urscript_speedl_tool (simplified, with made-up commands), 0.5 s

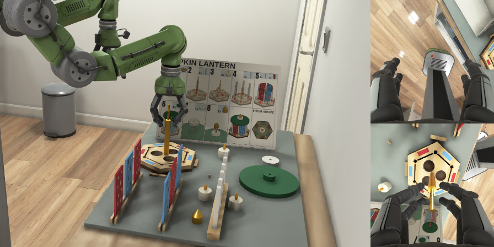R -19 514 1294, 0 100 0, -100 0 -2, 29, tips 18 -23 146, 18 23 147, -18 22 147, -18 -22 146. L -249 436 1547, 0 100 0, 65 0 -76, 126, tips 18 74 147, 18 -74 147, -18 -74 147, -18 74 147. Base. Camera 657, 3 37 93, 100 -7 0

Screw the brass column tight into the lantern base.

right: speedl(in_tool([0.019, 0.030, 0.000, 0.00, 0.00, -2.10]), a=5)
right: rq_move(196)
right: set_thumb([0.000, 0.000, 0.000])
right: set_index([0.000, 0.000, 0.000])
right: set_middle([0.000, 0.000, 0.000])
right: set_ring([0.000, 0.000, 0.000])
left: speedl(in_tool([0.000, 0.000, 0.000, 0.00, 0.00, 0.00]), a=5)
left: rq_move(0)
left: set_thumb([0.000, 0.000, 0.000])
left: set_index([0.000, 0.000, 0.000])
left: set_middle([0.000, 0.000, 0.000])
left: set_ring([0.000, 0.000, 0.000])
set_base([0.000, 0.000, 0.000])
